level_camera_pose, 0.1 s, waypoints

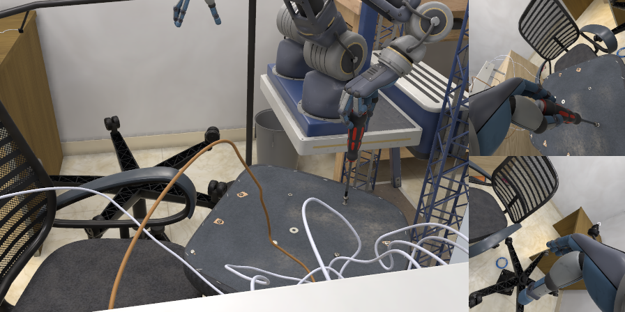R -89 337 1221, 0 100 0, -98 0 -18, 81, tips 13 -10 103, 18 89 104, 3 90 105, -11 90 102. L 239 427 853, -4 100 -2, 95 5 32, 20, tips 12 -21 104, 20 -52 104, 4 -55 105, -8 -37 47. Camera 1289, 0 51 86, 100 -1 0
R478584555500600500402500482081t500500500i500500500m500500500r500500500 L560607463496600498595505532020t500500500i500500500m500500500r500500500

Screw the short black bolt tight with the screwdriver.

L560607464496600502581504441006t499479493i499503499m501517492r500501501
